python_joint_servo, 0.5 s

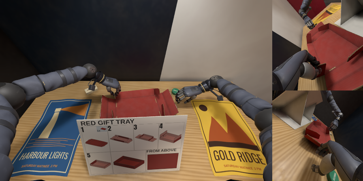R joints 58 46 -71 51 129 -81 -106, 544 -308 847, -2 26 -97, -8 96 26, 40, tips 15 19 124, 21 74 125, 4 75 125, -12 75 122, -27 77 110. L joints 77 38 -96 75 117 -51 -61, 579 139 886, 0 0 -100, -12 99 0, 0, tips 16 -40 123, 21 -53 126, 5 -53 125, -14 -59 123, -27 -59 110. Torso joints 731. Base. Head 0 49. Camera 128 0 1440, 66 0 -75, 0 -100 0
right.servo_j([1.005, 0.811, -1.238, 0.883, 2.257, -1.410, -1.844])
right.gripper.move(0.040)
right.move_thumb(0.015, 0.019, 0.124)
right.move_index(0.021, 0.074, 0.125)
right.move_middle(0.004, 0.075, 0.125)
right.move_ring(-0.012, 0.075, 0.122)
right.move_little(-0.027, 0.077, 0.110)
left.servo_j([1.351, 0.666, -1.681, 1.311, 2.038, -0.884, -1.060])
left.gripper.move(0.000)
left.move_thumb(0.016, -0.040, 0.123)
left.move_index(0.021, -0.053, 0.126)
left.move_middle(0.005, -0.053, 0.125)
left.move_ring(-0.014, -0.059, 0.123)
left.move_little(-0.027, -0.059, 0.110)
torso.move(0.731)
base.move(0.000, 0.000, 0.000)
head.move(-0.001, 0.852)

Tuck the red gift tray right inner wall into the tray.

right.servo_j([1.005, 0.810, -1.238, 0.881, 2.257, -1.411, -1.844])
right.gripper.move(0.041)
right.move_index(0.021, 0.074, 0.126)
right.move_little(-0.027, 0.076, 0.110)
left.servo_j([1.325, 0.719, -1.707, 1.440, 1.974, -0.809, -0.990])
left.move_thumb(0.017, -0.058, 0.115)
left.move_index(0.020, -0.041, 0.121)
left.move_middle(0.005, -0.047, 0.123)
left.move_ring(-0.014, -0.060, 0.123)
left.move_little(-0.027, -0.058, 0.110)
head.move(-0.001, 0.855)
